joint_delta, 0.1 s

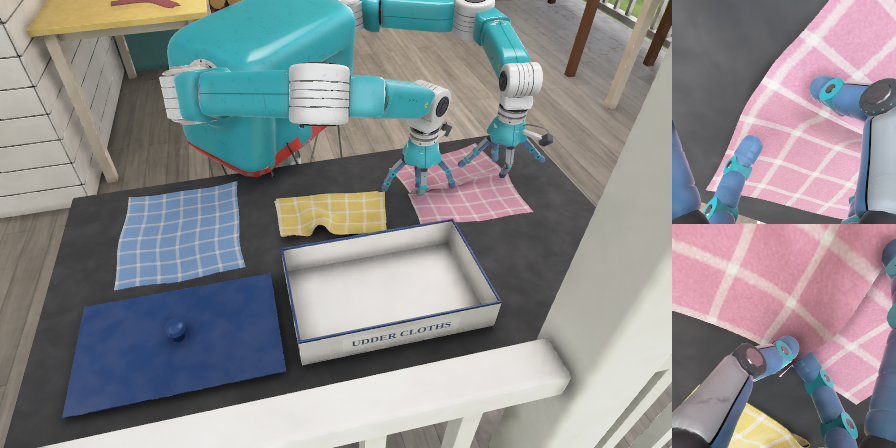R joints 110 25 -100 91 108 -65 134, 431 -2 21, 1 0 -100, 60 -80 0, 0, tips 0 4 122, 75 0 121, 0 17 122, -75 0 122. L joints 89 41 -79 76 -86 84 -1, 556 161 29, 0 0 -100, 60 -80 0, 48, tips 0 30 123, 96 0 109, 0 -31 123, -90 0 114. Torso joints 328. Base. Camera 786 -804 719, -43 59 -69, 82 57 -3

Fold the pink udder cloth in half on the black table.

Rt500511493i500500500m500482490r500500500 L490496496498493489500500t500500500i500500500m500500500r496500497 B500500500
